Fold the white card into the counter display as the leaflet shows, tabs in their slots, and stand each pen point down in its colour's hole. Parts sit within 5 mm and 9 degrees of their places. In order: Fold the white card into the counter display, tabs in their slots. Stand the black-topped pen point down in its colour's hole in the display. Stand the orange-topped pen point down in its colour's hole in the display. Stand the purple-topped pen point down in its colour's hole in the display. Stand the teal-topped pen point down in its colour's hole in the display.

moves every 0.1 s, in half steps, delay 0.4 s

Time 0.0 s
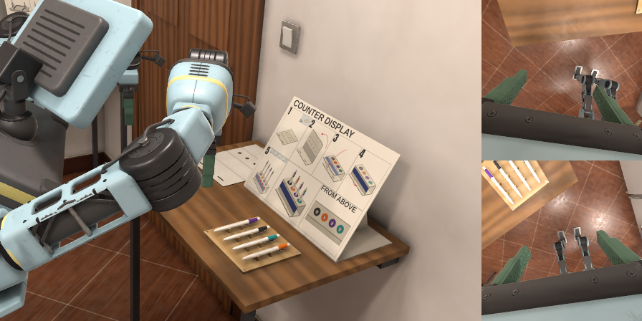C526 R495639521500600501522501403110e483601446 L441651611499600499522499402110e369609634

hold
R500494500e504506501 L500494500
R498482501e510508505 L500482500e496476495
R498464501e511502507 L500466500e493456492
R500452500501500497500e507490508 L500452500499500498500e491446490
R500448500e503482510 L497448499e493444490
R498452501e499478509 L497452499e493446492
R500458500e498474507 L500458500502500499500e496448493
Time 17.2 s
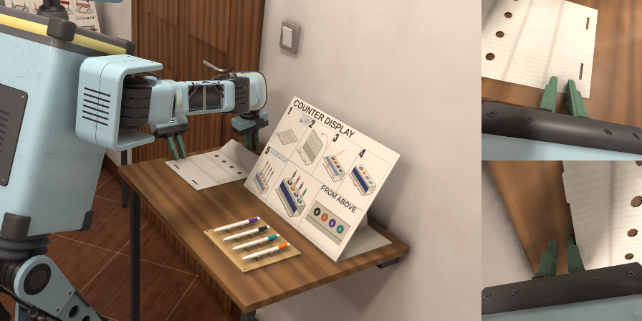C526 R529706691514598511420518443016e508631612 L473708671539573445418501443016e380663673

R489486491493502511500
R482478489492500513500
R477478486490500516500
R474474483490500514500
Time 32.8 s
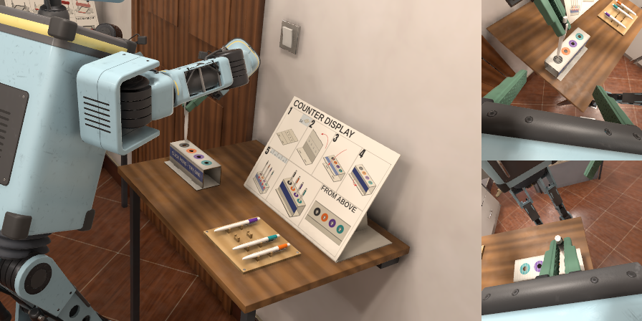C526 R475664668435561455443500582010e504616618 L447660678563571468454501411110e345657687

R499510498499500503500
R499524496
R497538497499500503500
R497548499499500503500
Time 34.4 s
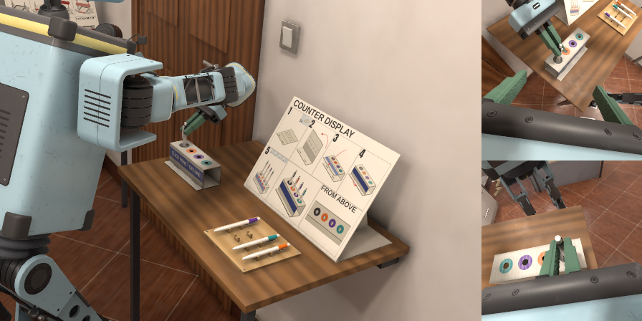C526 R474683668434559455443500583010e499628620 L447660678563571468454501411110e345657687

R503492501
R508478506
R518458509503500501500
R526442509503496503500
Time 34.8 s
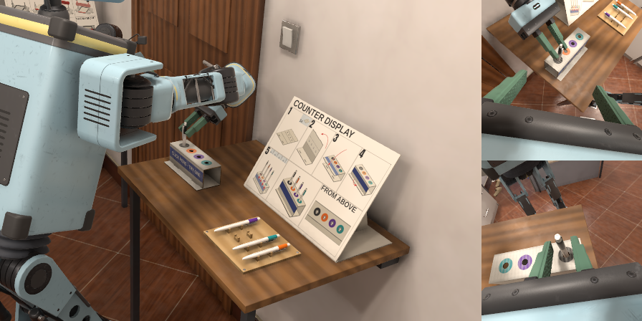C526 R474684668434559455444500583031e499629620 L447660678563571468454501411110e345657687

R531444490508488506500
R527464460519478513500
R530480436527470519500e580462439
R534490414535460525500 L501500497
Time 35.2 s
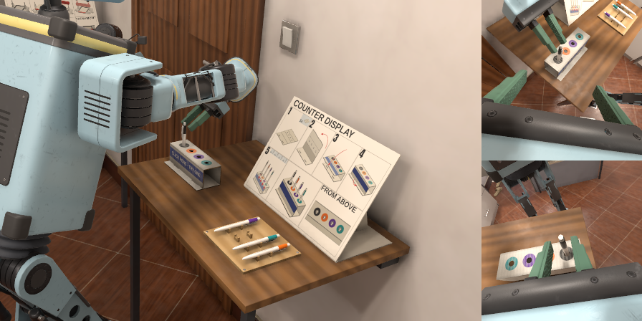C526 R477677669433559455443499582031e499626620 L447660678563571468454501411110e345657687

R533496399540452527500
R535500391545450530500
R536500386545448530500
R537500384545446530500
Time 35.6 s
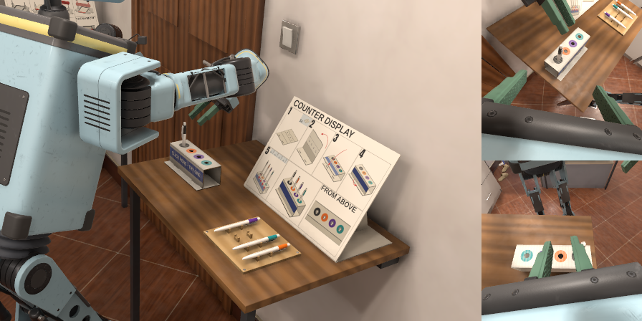C526 R483670659436560452430480569031e509619613 L447660678563571468454501411110e345657687

R538500386546446532500
R536502388546446532500
R539504389546446532500e531500384
R544506392545446530500
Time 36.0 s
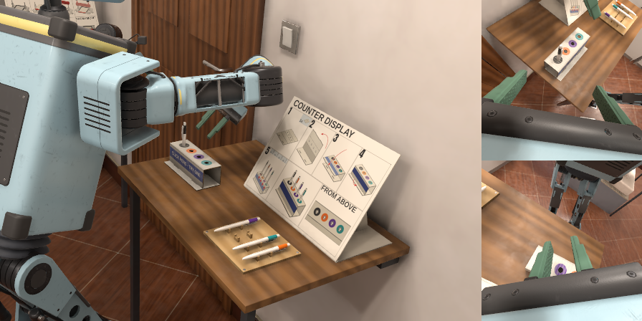C526 R491670636442564449419448527031e526616592 L447660678563571468454501411110e345657687

R552510398543446531500
R560518404543448531500
R566522410546448532500
R571524413546446532500
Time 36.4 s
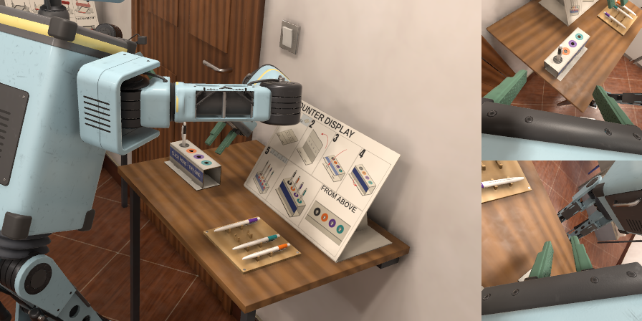C526 R499670612447569450433430475031e535617568 L447660678563571468454501411110e345657686

R572526415545446530500
R572526415545446530500
R572526417545446530500
R572526417545446530500
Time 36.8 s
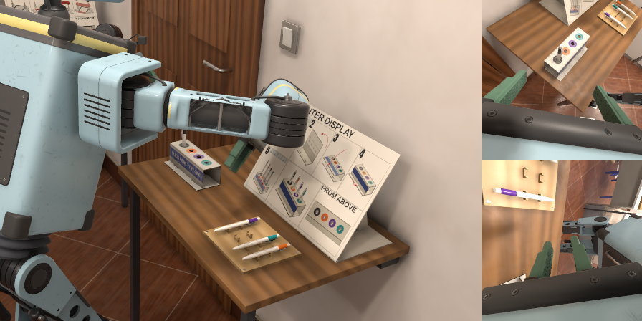C526 R510674594450573454462433436031e536619544 L447660678563571468454501411110e345657686

R570526417545446530500
R567528420544448528500
R559534429539454525500
R543550451527468519500
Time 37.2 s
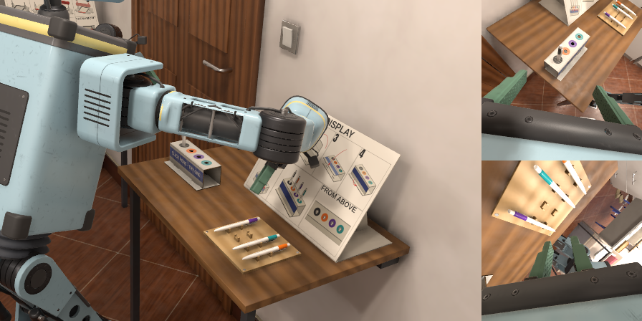C526 R528680573451577460512461409031e533619525 L447660678563571468454501411110e345657686

R523564474516480510500
R508558491
R501540497
R500520500
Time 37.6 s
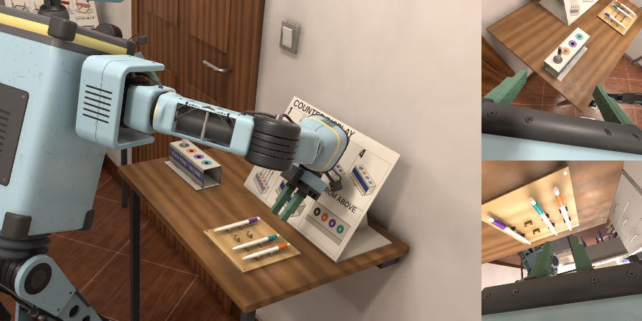C526 R542687557448579467548495413031e529618516 L447660678563571468454501411110e345657686

R500508500
hold
hold
R501508502
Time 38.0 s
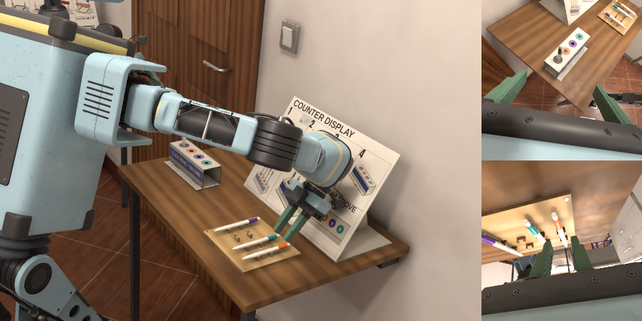C526 R544698555448579467553500416031e530620518 L447660678563571468454501411110e345657686

R501518502
R500532500
R500540500
R498532501
R500518500
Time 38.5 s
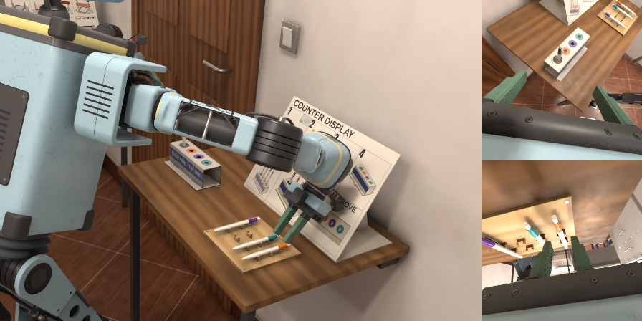C526 R544699555448579467554500416031e530621519 L447660678563571468454501411110e345657686

R500508500
hold
hold
R500500500500500500470
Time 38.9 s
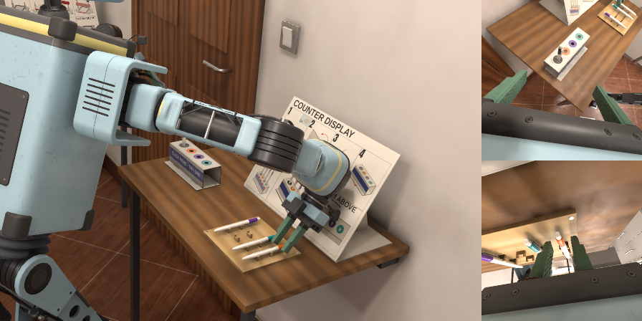C526 R544706555448579467554500416031e531623522 L447660678563571468454501411110e345657686

hold
hold
hold
hold
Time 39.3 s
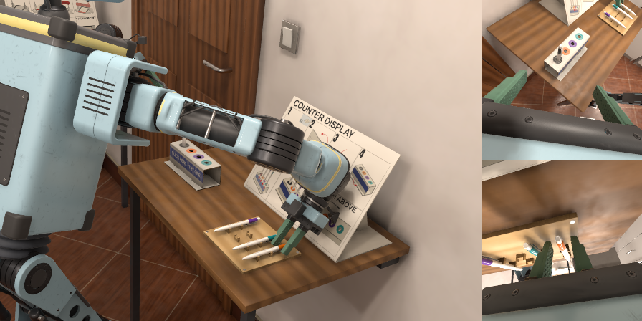C526 R544707555448579467554500416031e531623522 L447660678563571468454501411110e345657686

hold
R500484500
R500466500
R497444503497502499500
R490428509494508495500
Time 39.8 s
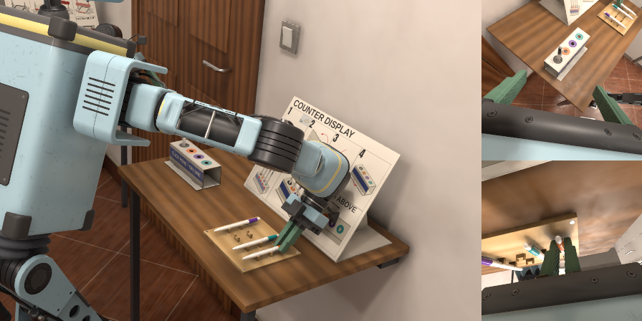C526 R544707555448579467553500416010e531623522 L447660678563571468454501411110e345657686

R475430527484520488500
R459440544472534484500
R447452558462544478500
R439458565456550474500
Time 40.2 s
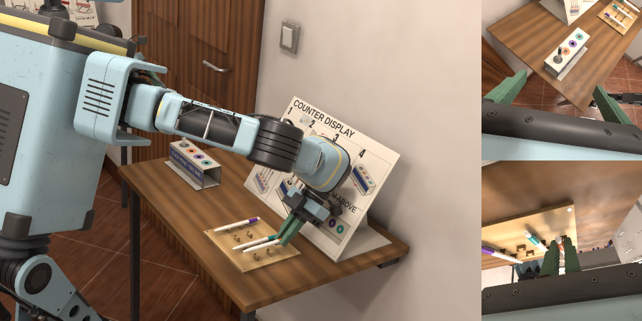C526 R543700555448579467553499415010e530621519 L447660678563571468454501411110e345657686

R434460569453554471500
R434458569455556470500
R434458569455556470500
R432458570452556469500e518498564
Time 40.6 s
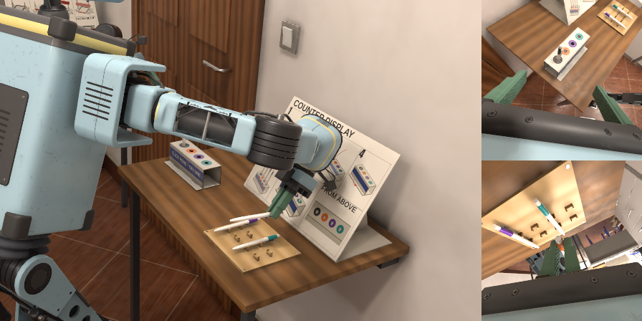C526 R536687564450579464531477408010e530619518 L447660678563571468454501411110e345657686

R432460572452556469500e517496574
R433460573452558469500e514496577
R438466576453558471500e511496581
R445470580455556470500
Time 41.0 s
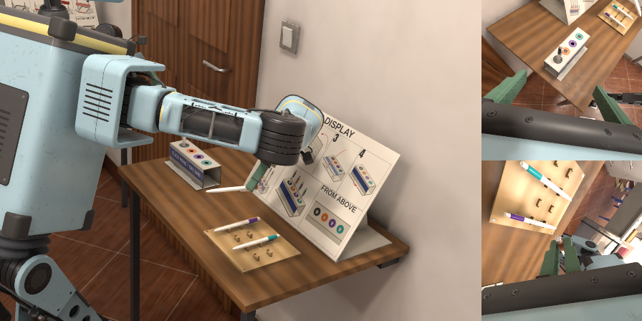C526 R521678579451576457486445418010e533621528 L447660678563571468454501411110e345657686

R449476585454556468500
R455480590454556468500
R457482591452558469500
R457484591452558469500
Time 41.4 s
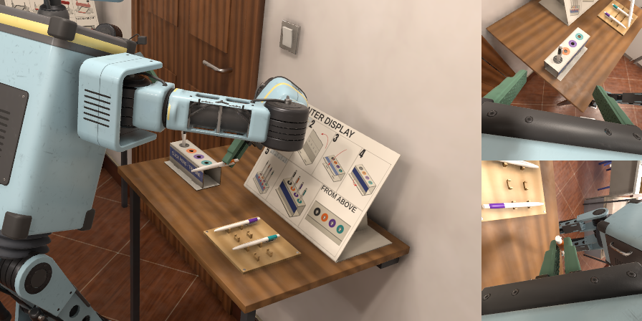C526 R507669595449571452444430456010e536620545 L447660678563571468454501411110e345657686

R460484592454556468500e479482588
R460484592454556468500e474478590
R458486593454556468500e469482583
R460488592455554470500e464486580
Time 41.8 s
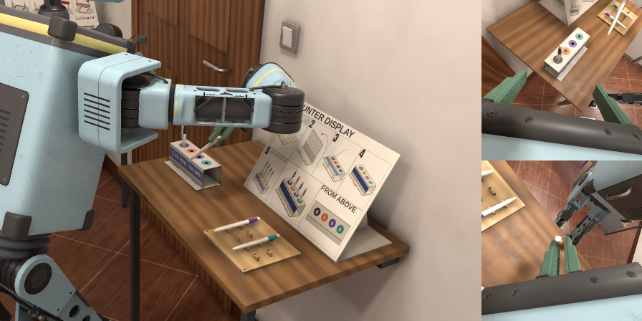C526 R496664614444566450421440509010e536618565 L447660678563571468454501411110e345657686

R465492589461548475500e460486580
R469500583468540479500
R478512572479526486500
R488524560489512493500
